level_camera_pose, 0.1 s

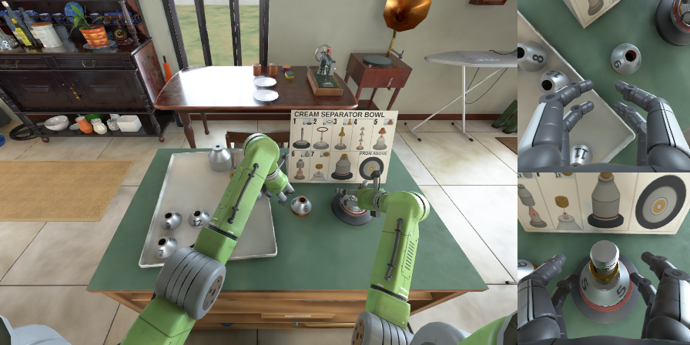R 356 615 482, -3 71 71, 100 1 4, 110, tips 19 -63 147, 18 63 147, -18 50 149, -18 -51 149. L 64 572 454, 24 94 23, 77 -4 -63, 29, tips 18 23 146, 18 -23 147, -18 -23 147, -18 23 146. Base. Camera 693, 0 72 70, 100 0 0
R589654370497571571600501504110t500500500i500500500m500500500r500500500 L516643364524594523577496437029t500500500i500500500m500500500r500500500 B500500500

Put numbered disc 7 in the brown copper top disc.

R589652370497571571600500504110t500501500m500512498r500489498 L503645359526594523577494437030
